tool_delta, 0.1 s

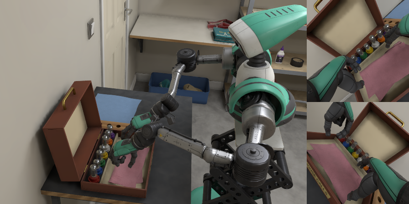R -17 868 1062, -18 98 -5, -95 -19 -26, 90, tips 15 -6 124, 24 100 126, 6 99 125, -10 40 66, -22 39 60. L -56 835 887, 1 100 1, 97 0 -25, 30, tips 15 -24 124, 23 -70 125, 7 -69 125, -10 -40 66, -22 -40 59. Base. Camera 931, 3 53 85, 100 -6 0

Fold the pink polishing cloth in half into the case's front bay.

R499500501500500500500t500500501i500500500m500500500r500500500l500500500 L499501505503501506508t500506500i500494500m500494500r500500500l500500500 B500500500
